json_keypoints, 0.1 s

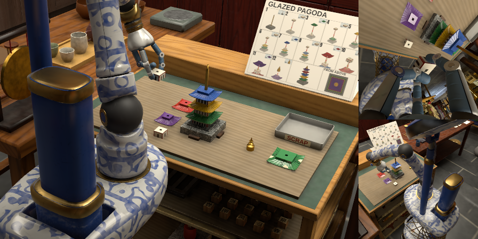R 427 136 1022, 1 -45 -89, 1 -89 45, 32, tips 0 16 116, 26 11 149, -25 11 149. Base. Camera -944 -722 1777, 76 42 -50, 50 -87 4
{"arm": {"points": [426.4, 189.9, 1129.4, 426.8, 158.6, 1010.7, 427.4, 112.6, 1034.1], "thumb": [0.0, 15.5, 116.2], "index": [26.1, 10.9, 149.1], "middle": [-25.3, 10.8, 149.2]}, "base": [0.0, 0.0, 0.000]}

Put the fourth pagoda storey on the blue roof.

{"arm": {"points": [440.1, 168.4, 1174.4, 440.0, 129.5, 1059.3, 440.2, 96.8, 1076.3], "thumb": [0.0, 15.4, 116.9], "index": [15.7, 9.2, 146.6], "middle": [-15.0, 9.3, 146.6]}, "base": [-0.1, 0.0, 0.000]}
